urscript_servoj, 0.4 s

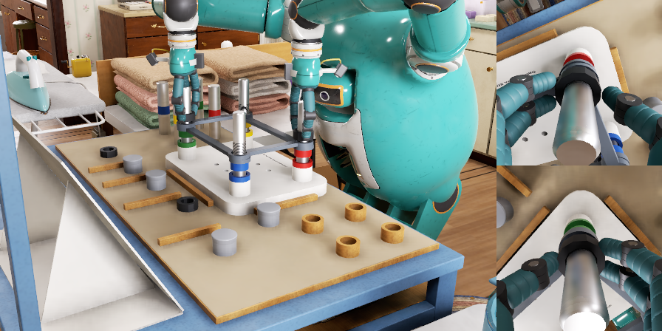R joints 107 57 -67 107 99 -96 -153, 459 -114 144, -1 -1 -100, -68 -73 1, 32, tips 0 -25 145, 12 25 146, -12 25 146. L joints 132 70 -91 140 -70 74 159, 308 125 147, 0 -1 -100, 41 91 -1, 41, tips 0 29 145, 12 -28 146, -12 -29 147. Torso joints 427. Base. Camera 1012 1100 516, -47 -81 -35, -86 51 0
servoj([1.8599, 1.0003, -1.1681, 1.8642, 1.7314, -1.6758, -2.6737]) # right
rq_move(189) # right
set_thumb([0.000, -0.025, 0.145]) # right
set_index([0.012, 0.025, 0.146]) # right
set_middle([-0.012, 0.025, 0.146]) # right
servoj([2.2959, 1.2172, -1.5838, 2.4364, -1.2152, 1.2945, 2.7748]) # left
rq_move(173) # left
set_thumb([0.000, 0.029, 0.145]) # left
set_index([0.012, -0.028, 0.146]) # left
set_middle([-0.012, -0.029, 0.147]) # left
set_torso([0.427])
set_base([0.000, 0.000, 0.0000])

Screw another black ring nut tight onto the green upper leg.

servoj([1.8788, 1.0230, -1.2077, 1.8641, 1.7546, -1.6312, -1.8880]) # right
rq_move(220) # right
set_thumb([0.000, -0.009, 0.140]) # right
set_index([0.012, 0.012, 0.142]) # right
set_middle([-0.012, 0.011, 0.142]) # right
servoj([2.2912, 1.2167, -1.5830, 2.4356, -1.2174, 1.2951, 2.7577]) # left
rq_move(217) # left
set_thumb([0.000, 0.013, 0.141]) # left
set_index([0.012, -0.016, 0.144]) # left
set_middle([-0.012, -0.016, 0.144]) # left
